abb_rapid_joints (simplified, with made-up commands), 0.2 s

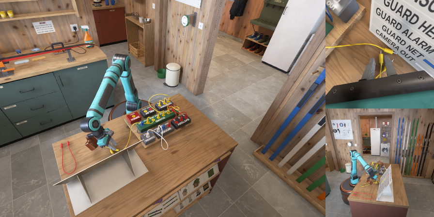R joints 23 12 94 29 80 75, 744 -178 44, 12 46 -88, 97 -26 0, 27. Base. Camera 1442 -65 979, -71 20 -67, 23 97 4
MoveAbsJ [23.3,12.3,93.7,28.9,79.8,74.9], v10, fine, tool0;
g_MoveTo 27.0;
Set_base [0.0,0.0,0.0];

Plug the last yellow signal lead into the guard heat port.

MoveAbsJ [23.2,12.5,94.2,29.0,79.1,74.6], v30, fine, tool0;
Set_base [0.1,0.1,0.0];
